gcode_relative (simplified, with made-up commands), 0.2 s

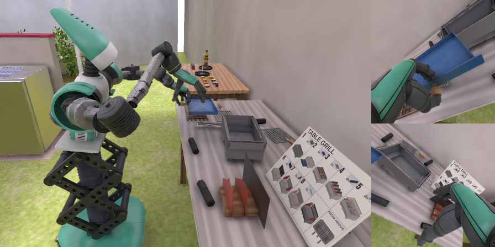R 474 -150 356, 0 0 -100, 100 0 0, 96, tips 15 -12 123, 21 106 124, 4 106 125, -13 107 122, -28 104 102. L 489 215 188, 16 3 -99, -98 -10 -16, 32, tips 12 -23 124, 24 -70 126, 7 -71 126, -10 -43 56, -22 -42 51. Base. Camera 372 -1067 709, 9 89 -45, 100 -9 2

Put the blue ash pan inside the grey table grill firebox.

T2 G91 G1 X-21.9 Y-19.8 Z-12.8 A0.1 B-0.2 C-0.8 S17.1
T2 M100 (thumb) 1.1 0.0 0.1
